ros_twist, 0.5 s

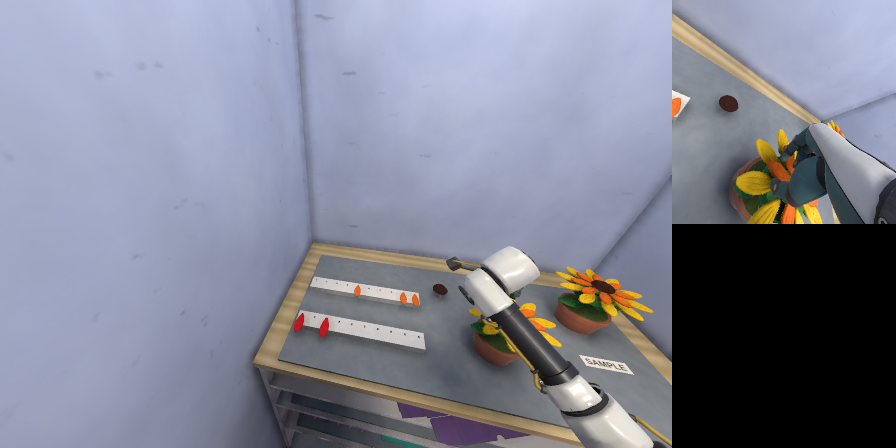R 408 -505 176, -15 -15 -98, 71 -70 0, 15, tips 15 26 125, 15 68 126, 7 43 73, -10 41 63, -22 39 58. Base. Head -10 31. Camera 86 -21 678, 84 -15 -53, -17 -99 0

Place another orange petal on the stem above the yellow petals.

twist: {linear: {x: 0.057, y: 0.047, z: 0.042}, angular: {x: 0.10, y: -0.13, z: -0.23}}
gripper: {position: 0.015}
thumb: {thumb_x: 0.000, thumb_y: 0.000, thumb_z: 0.000}
index: {index_x: 0.000, index_y: 0.000, index_z: 0.000}
middle: {middle_x: 0.000, middle_y: -0.001, middle_z: 0.003}
ring: {ring_x: 0.000, ring_y: -0.002, ring_z: 0.004}
little: {little_x: 0.002, little_y: -0.001, little_z: 0.002}
cmd_vel: {linear: {x: 0.000, y: 0.000}, angular: {z: 0.000}}
head: {pan: 0.00, tilt: 0.00}
